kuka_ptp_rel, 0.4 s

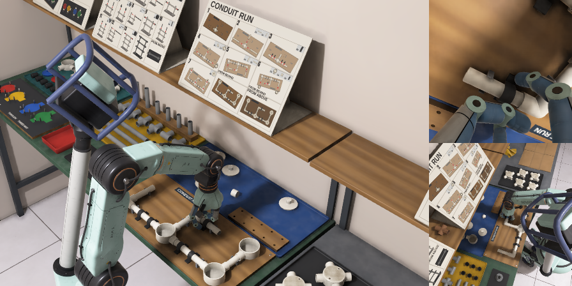R joints -20 -8 115 -7 60 -89, 359 109 34, 0 -1 -100, -37 93 -1, 44, tips 0 27 108, 28 14 149, -29 15 149. Torso joints 17. Base. Camera -88 -1115 1294, 29 76 -58, 93 -36 0

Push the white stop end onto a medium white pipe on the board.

PTP_REL {A1 -0.10, A2 -0.56, A3 -0.77, A4 0.06, A5 1.31, A6 -0.06}
GRIP(31.8)
SET_thumb({thumb_x 0.0, thumb_y -12.9, thumb_z 16.8})
SET_index({index_x -6.1, index_y -2.4, index_z -2.5})
SET_middle({middle_x 5.3, middle_y -2.9, middle_z -1.7})
